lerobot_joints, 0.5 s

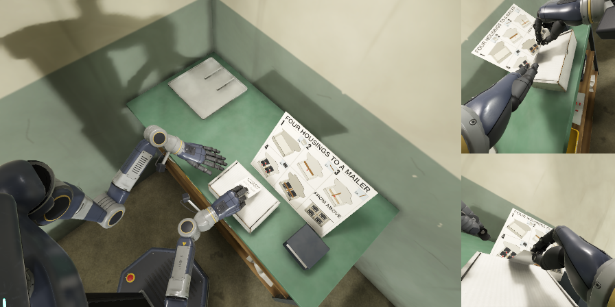R joints -48 5 5 77 -99 -50 112, 540 -1 960, 82 3 -57, 56 -21 80, 0, tips 15 41 124, 24 51 125, 6 55 125, -10 43 56, -22 41 51. L joints 20 15 -6 94 38 -84 -56, 487 188 928, 7 -8 -99, -68 73 -11, 29, tips 56 -104 74, 27 -143 97, 4 -153 102, -18 -145 98, -40 -123 85. Torso joints 685. Base. Camera 275 -213 1906, 32 33 -89, 75 -66 2
{"right_j1.pos": -48.0, "right_j2.pos": 5.4, "right_j3.pos": 5.0, "right_j4.pos": 77.0, "right_j5.pos": -98.9, "right_j6.pos": -50.1, "right_j7.pos": 112.3, "right_grip.pos": 0, "right_thumb_x.pos": 14.9, "right_thumb_y.pos": 41.0, "right_thumb_z.pos": 124.0, "right_index_x.pos": 24.3, "right_index_y.pos": 50.7, "right_index_z.pos": 125.3, "right_middle_x.pos": 6.2, "right_middle_y.pos": 55.5, "right_middle_z.pos": 124.6, "right_ring_x.pos": -9.9, "right_ring_y.pos": 43.2, "right_ring_z.pos": 56.5, "right_little_x.pos": -22.1, "right_little_y.pos": 41.4, "right_little_z.pos": 51.4, "left_j1.pos": 20.3, "left_j2.pos": 14.6, "left_j3.pos": -6.5, "left_j4.pos": 93.5, "left_j5.pos": 38.4, "left_j6.pos": -84.4, "left_j7.pos": -56.3, "left_grip.pos": 31, "left_thumb_x.pos": 55.6, "left_thumb_y.pos": -103.9, "left_thumb_z.pos": 73.9, "left_index_x.pos": 26.8, "left_index_y.pos": -143.5, "left_index_z.pos": 96.9, "left_middle_x.pos": 4.1, "left_middle_y.pos": -153.2, "left_middle_z.pos": 102.2, "left_ring_x.pos": -17.7, "left_ring_y.pos": -145.2, "left_ring_z.pos": 97.6, "left_little_x.pos": -40.1, "left_little_y.pos": -122.7, "left_little_z.pos": 85.2, "t1.pos": 685.4, "forward.pos": 0.0, "left.pos": 0.0, "turn_left.pos": 0.0}

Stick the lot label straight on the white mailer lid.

{"right_j1.pos": -49.0, "right_j2.pos": 3.6, "right_j3.pos": 3.4, "right_j4.pos": 73.3, "right_j5.pos": -102.0, "right_j6.pos": -53.5, "right_j7.pos": 118.4, "right_grip.pos": 0, "right_thumb_x.pos": 15.4, "right_thumb_y.pos": 47.2, "right_thumb_z.pos": 122.0, "right_index_x.pos": 23.0, "right_index_y.pos": 46.6, "right_index_z.pos": 123.6, "right_middle_x.pos": 6.0, "right_middle_y.pos": 53.3, "right_middle_z.pos": 123.4, "right_ring_x.pos": -10.0, "right_ring_y.pos": 43.1, "right_ring_z.pos": 56.9, "right_little_x.pos": -21.0, "right_little_y.pos": 40.6, "right_little_z.pos": 52.2, "left_j1.pos": 17.8, "left_j2.pos": 19.3, "left_j3.pos": -8.6, "left_j4.pos": 84.1, "left_j5.pos": 43.0, "left_j6.pos": -83.7, "left_j7.pos": -64.1, "left_grip.pos": 31, "left_thumb_x.pos": 55.6, "left_thumb_y.pos": -103.9, "left_thumb_z.pos": 73.9, "left_index_x.pos": 26.8, "left_index_y.pos": -143.4, "left_index_z.pos": 96.9, "left_middle_x.pos": 4.0, "left_middle_y.pos": -152.5, "left_middle_z.pos": 101.9, "left_ring_x.pos": -17.7, "left_ring_y.pos": -145.0, "left_ring_z.pos": 98.0, "left_little_x.pos": -40.1, "left_little_y.pos": -122.8, "left_little_z.pos": 85.1, "t1.pos": 685.4, "forward.pos": -0.1, "left.pos": 0.0, "turn_left.pos": 0.0}
